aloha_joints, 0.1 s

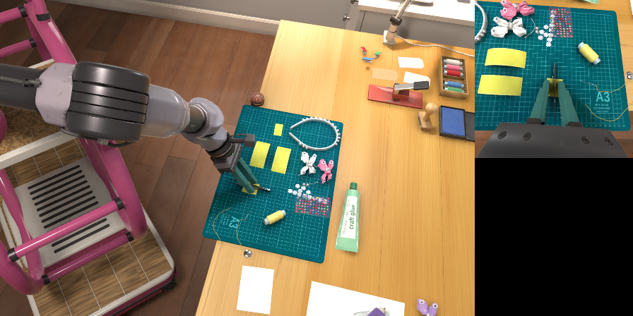R joints -33 74 41 108 -146 57 -72, 527 451 20, 39 34 -85, 66 -75 0, 18. Camera 1060 72 1030, -50 31 -81, 52 85 1
[-0.574, 1.298, 0.707, 1.880, -2.552, 0.990, -1.256, 0.22]

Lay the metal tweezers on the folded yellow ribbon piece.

[-0.573, 1.293, 0.708, 1.884, -2.547, 0.989, -1.257, 0.22]
